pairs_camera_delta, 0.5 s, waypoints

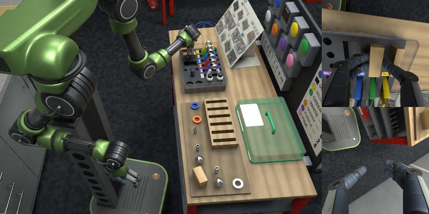R -130 316 1194, 39 65 66, 88 -6 -46, 40, tips 0 -29 145, 12 28 146, -12 28 146. L 171 -322 1724, 6 55 83, -6 -83 56, 25, tips 0 21 145, 12 -20 146, -12 -21 147. Base. Camera 2077, -6 -63 -78

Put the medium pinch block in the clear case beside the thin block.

R: grip=+1 thumb thumb_x=+0 thumb_y=+0 thumb_z=+0 index index_x=+0 index_y=+0 index_z=+0 middle middle_x=+0 middle_y=+0 middle_z=+0 | L: position x=-1 y=-3 z=-4 grip=+4 thumb thumb_x=+0 thumb_y=+2 thumb_z=+0 index index_x=+0 index_y=-2 index_z=+0 middle middle_x=+0 middle_y=-2 middle_z=+0 | base forward=+0 left=+0 turn_left=+0.0
